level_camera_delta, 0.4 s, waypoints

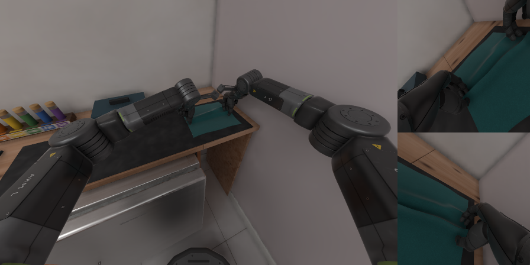R 151 394 588, 0 100 0, -20 0 98, 34, tips 15 22 124, 24 71 125, 6 71 126, -10 40 66, -22 39 60. L -44 394 503, -1 100 0, 21 1 -98, 7, tips 15 -36 124, 23 -57 125, 6 -59 124, -10 -41 64, -22 -39 58. Base. Head 0 36. Camera 414, 0 68 73, 100 0 0

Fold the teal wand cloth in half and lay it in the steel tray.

R501500495500500500466t501523494i498488497m499488496r500500495l501501495 L500500500500500500499i500500500m500500500r500500499l500500500 B500500500 E501500
